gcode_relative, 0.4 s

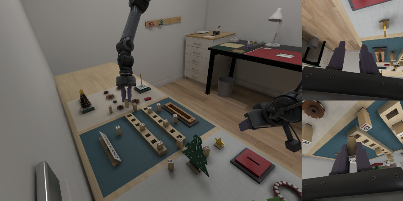R 442 -256 85, 34 46 -82, -81 58 0, 19. L 196 236 109, -28 -50 -82, 87 -50 1, 33. Base. Camera 697 416 505, -44 -73 -52, -83 55 -7

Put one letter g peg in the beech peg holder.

T1 G91 G1 X-68.0 Y78.1 Z14.3 A0.1 B-0.2 C12.2 S0.4
